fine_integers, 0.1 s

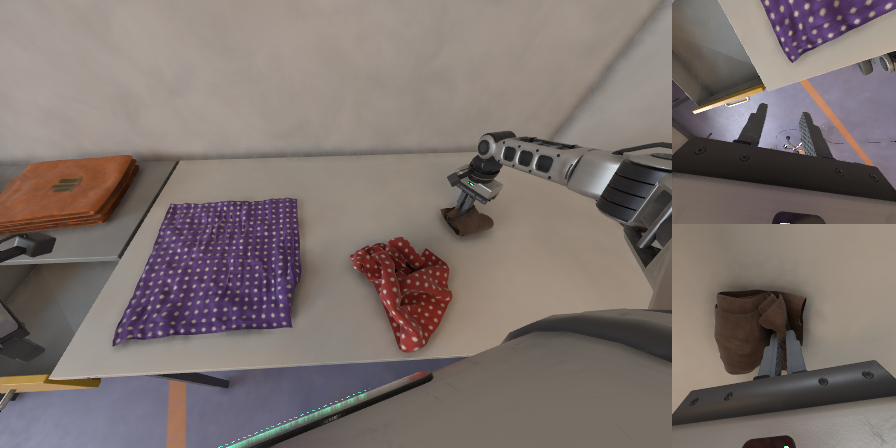R 448 -522 826, -4 -1 -100, 97 24 -5, 8. L 318 386 983, 0 30 -96, -77 -61 -18, 45. Base. Head -17 52. Camera 112 -22 1342, 59 -18 -78, -30 -96 0
44759,-52216,82642,-19136,-24543,542,810,31755,38567,98276,-25899,12258,1916,4475,0,0,0,-3007,8997

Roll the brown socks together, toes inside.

44712,-52180,82442,-19123,-24545,604,849,31783,38548,98284,-25897,12259,1921,4475,0,0,4,-3003,8996
